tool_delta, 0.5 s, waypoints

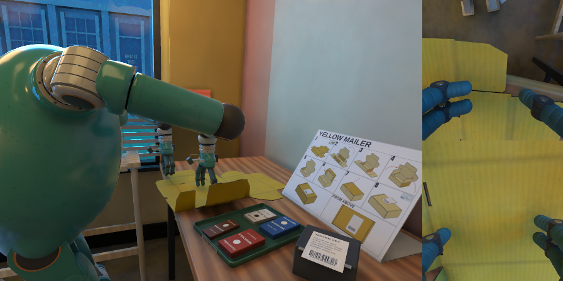R -9 368 883, 0 100 0, -45 1 89, 101, tips 0 -60 146, 12 58 147, -12 58 147. L -190 367 1023, 6 99 -11, -42 12 90, 52, tips 0 39 139, 12 -30 131, -12 -30 131. Base. Camera 401, 1 20 98, 100 -3 0

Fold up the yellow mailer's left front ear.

R500500500500500500499t500502500i500500499m500500499 L512502517501501498495t500496495i500502499m500501499 B500500500
